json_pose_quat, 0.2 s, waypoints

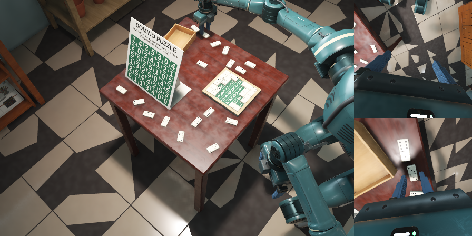R 391 -709 757, 0 0 -100, -85 -52 0, 34. L 395 131 960, 0 0 -100, 0 100 0, 110. Base. Camera 691 407 1879, -6 -50 -86, -98 18 -4
{"right": {"position": [0.391, -0.709, 0.757], "rotation": [0.001, -0.873, 0.487, 0.002], "gripper": 0.034}, "left": {"position": [0.395, 0.131, 0.960], "rotation": [0.000, 0.000, -1.000, 0.000], "gripper": 0.110}, "base": [0.000, 0.000, 0.000]}

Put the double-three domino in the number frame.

{"right": {"position": [0.391, -0.708, 0.742], "rotation": [0.000, -0.873, 0.487, 0.002]}}
